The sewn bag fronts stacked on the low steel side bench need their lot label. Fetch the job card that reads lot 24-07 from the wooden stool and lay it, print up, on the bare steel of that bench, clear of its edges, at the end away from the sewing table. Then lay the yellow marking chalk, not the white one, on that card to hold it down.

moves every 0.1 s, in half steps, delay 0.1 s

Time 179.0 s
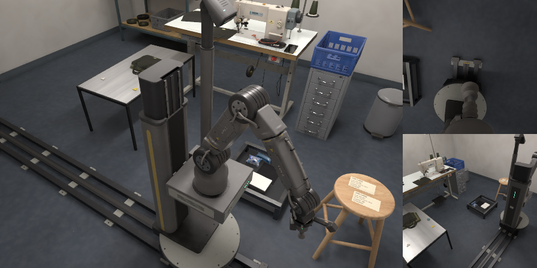C539 R592730393517599499478503402040e540621440

hold
B501500503
B503500510
B505500520
B508500530
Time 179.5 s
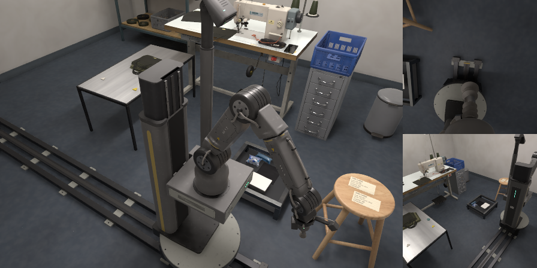C539 R595730395517599499480503402040e541622440

B511500539
B513499547
B515498555
B517498562
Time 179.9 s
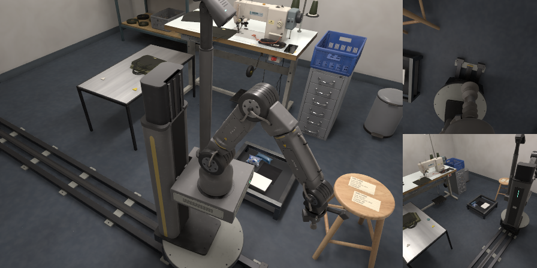C539 R608730404517599501493503400040e548621442

B519497568
B521495572
B522494575
B522493578
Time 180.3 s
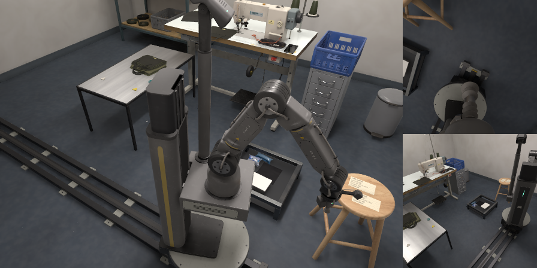C539 R626730423516599505514503401040e559622447

B521491579
B521489578
B520489577
B518488574
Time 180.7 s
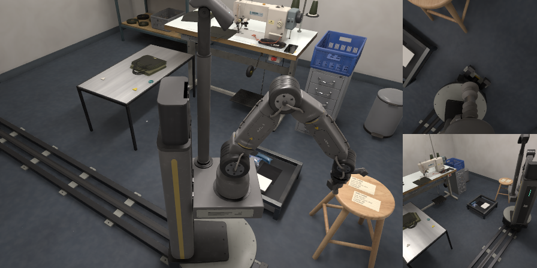C539 R641730445515599509538503407040e571622453

B516488570
B514489565
B512489559
B510489552
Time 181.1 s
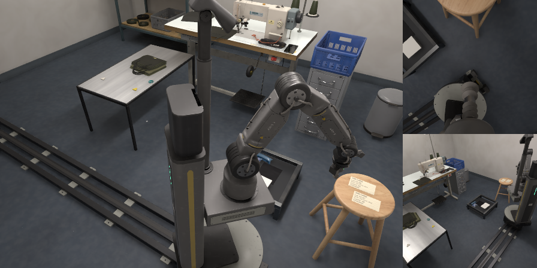C539 R648731466512599512556503417040e578622459

B508491543
B506493535
B504495526
B502497515
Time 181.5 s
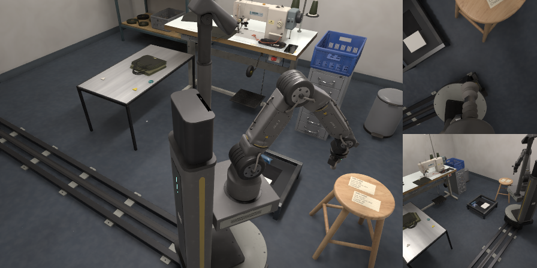C539 R649730478511599513566503425040e581622463

B500499506
hold
hold
hold
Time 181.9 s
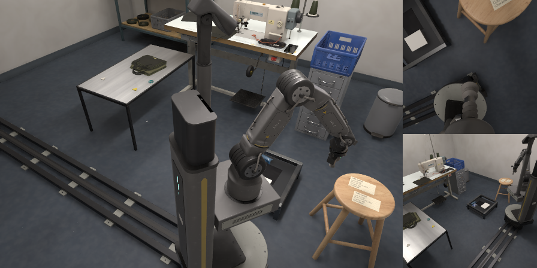C539 R649731480511599513568503426040e581621464

hold
R511502505497496495500
R522502510496490491500
R533506517494484486500
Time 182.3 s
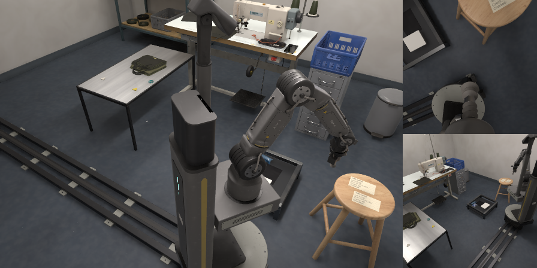C539 R651731481513598512570500428040e582622464

R542508520493480481500
R549512524491478479500
R551516524490478476500
R553520527490476475500
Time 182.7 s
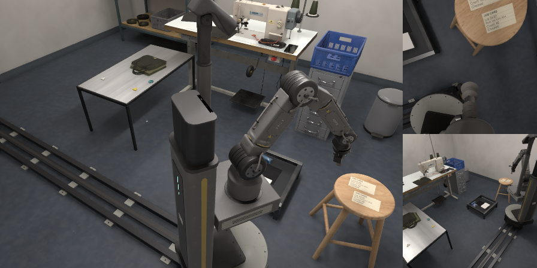C539 R661733485525596509579485440040e586624467

R553522527492476475500
R553526525492476475500
R555528525490476475500
R553532527490476475500
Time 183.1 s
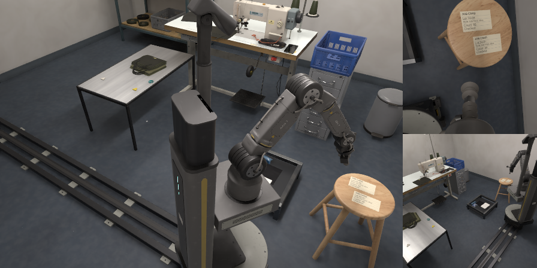C539 R673738491541591509584467457040e593629472

R553536525492478475500
R548534521493480479500
R538530519493482481500
R527524514495488486500
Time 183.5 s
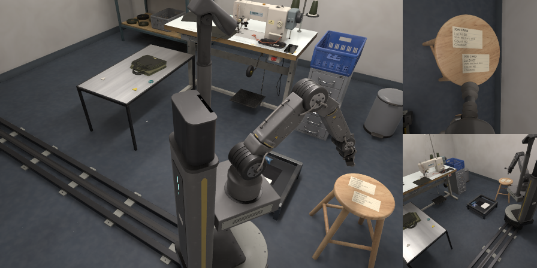C539 R684746496554584511583450474040e601637477

R518516509496492491500
R510508503
hold
R500500500501500498500
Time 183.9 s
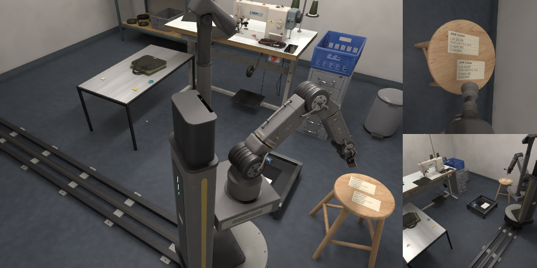C539 R687749498558581512581445479040e604641480

hold
hold
R505512491
R511526482
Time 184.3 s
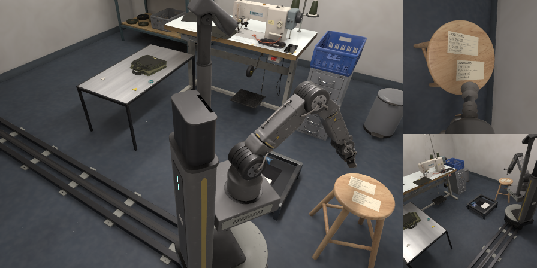C539 R687749498558580512581444479040e604641480

R518542474
R519554468
R520564464
R523568463501500498500
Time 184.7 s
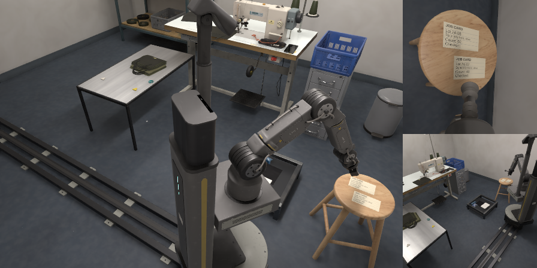C539 R691759491558580512581445479040e611647477

R522572465e543556481
R519572468e537558485
R513566476
R509556482502502499500
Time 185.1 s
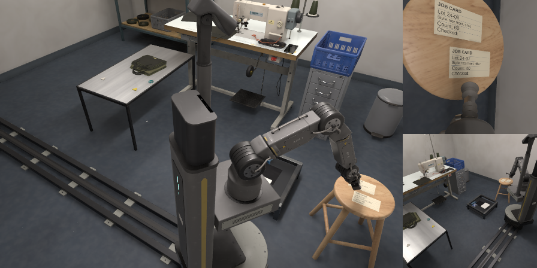C539 R696775484559580512580444479040e620660472

R506540491
R503528497
R501514498
hold
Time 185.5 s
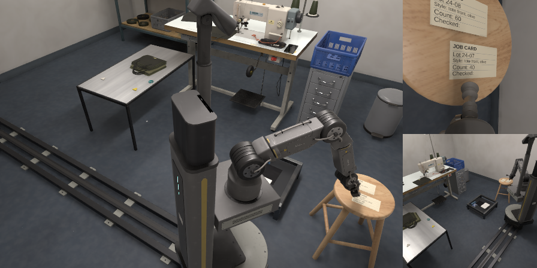C539 R697783482559580512580444478040e624668471

hold
hold
R505504504498500508500
R511510507496500515500
R512516508494500523500
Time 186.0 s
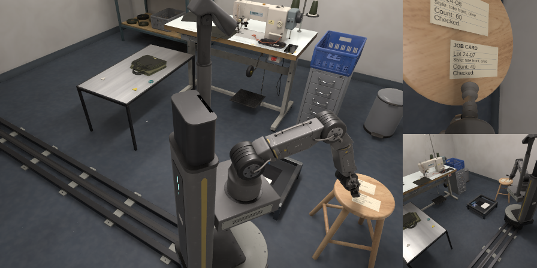C539 R697784482558581512581446478040e625669470

R514520510494500529500
R514520508494500531500
R513522506494500531500
R511522507494500531500
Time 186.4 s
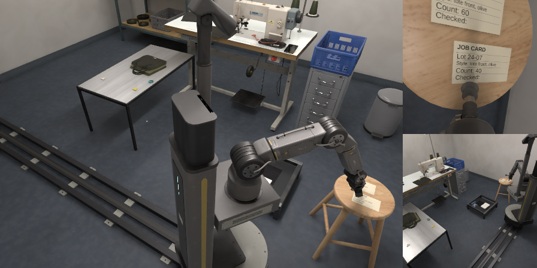C539 R700788484540591508591462480040e627675468

R509522505494500531500
R505522504494500531500
R503520503494500529500
R502516501496500524500
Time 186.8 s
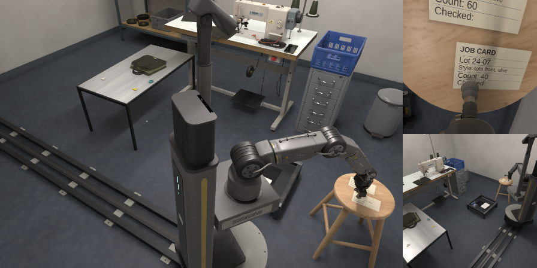C539 R702793485517599503597484482040e630687468

R500514500496500515500
R500514500498500508500
R500516500
R501516498
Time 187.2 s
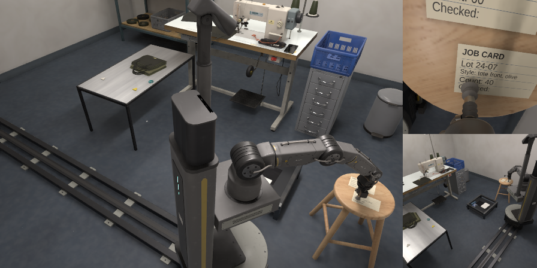C539 R703796486504600500598496482040e630698469

R500514500
R500512500
R500510500
R500506500
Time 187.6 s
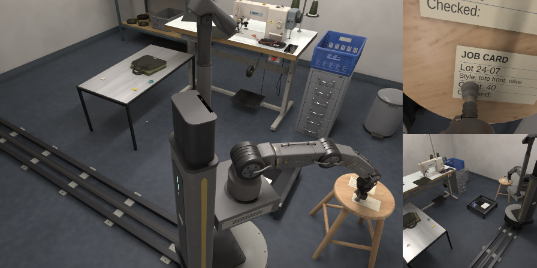C539 R703799485504600500598496482040e630701469

hold
hold
R500502500500500500460
hold
hold
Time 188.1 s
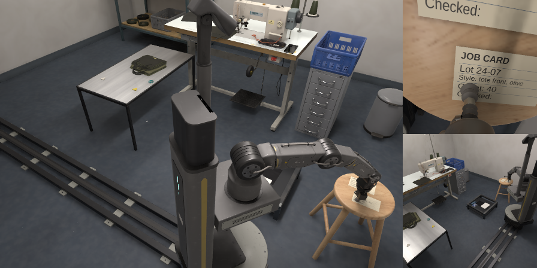C539 R703800485504600500598496482040e630702469

hold
hold
hold
hold
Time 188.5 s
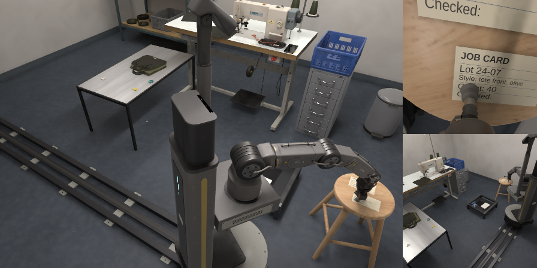C539 R703800485504600500598496482000e630702469

hold
R500500500
R500492500
R500482500501500498500
R498464499502500492500
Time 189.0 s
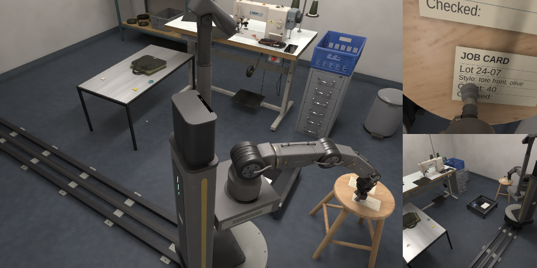C539 R703799485504600500598496482000e630701469

R494448498504500485500e497410489
R486426496504500476500e489382487
R476412496505500472500e474368489
R460408493506498471500
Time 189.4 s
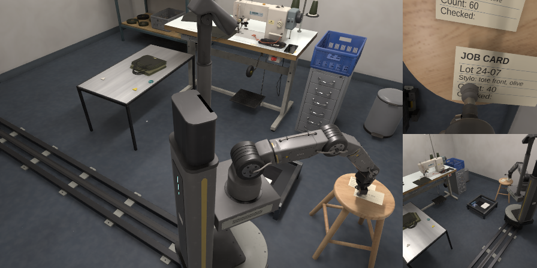C539 R700785485518598503597483482000e629682467

R445412489506500469500
R433418486506500469500
R428426484505500472500
R429440485504500476500
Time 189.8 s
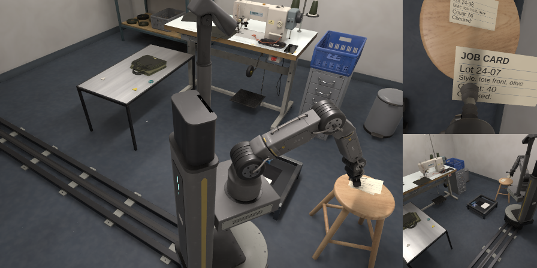C539 R688766482542591508590460481000e618654467

R437456487505500481500
R453472489504500486500
R469482494502500492500
R484492498501500496500
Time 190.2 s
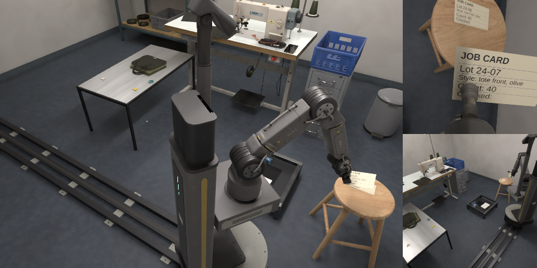C539 R676757480553584511584449479000e607640468

hold
hold
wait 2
B500501500
B498503502
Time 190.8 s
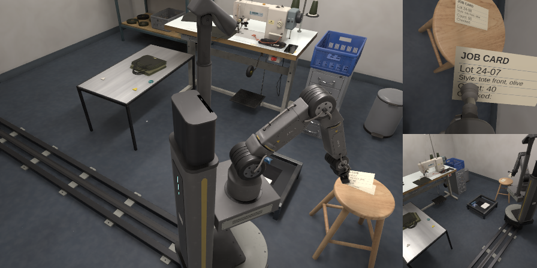C539 R675756480554583511583449479000e606639468

B496506504
B494509505
B491512507
B490515509
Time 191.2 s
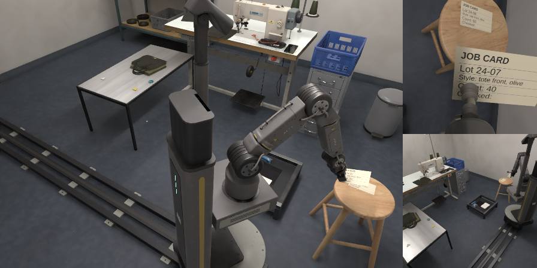C539 R671756483554583512583449480000e603639470

B488518511
B486521513
B485524515
B483527517
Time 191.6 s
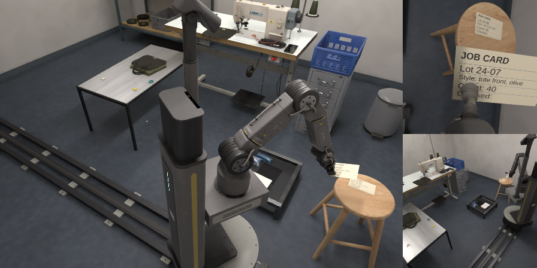C539 R661756494554583514584449483000e594639478

B481530518
B480534520
B479537521
B477540523
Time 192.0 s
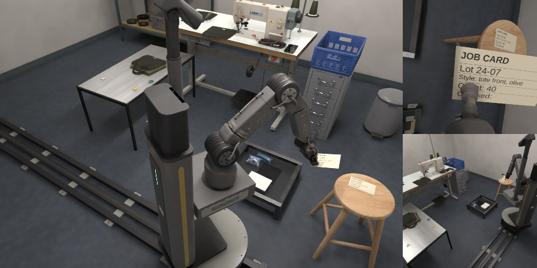C539 R645756511553583517585449488000e580639490

B477543524
B477546525
B476549526
B476553528
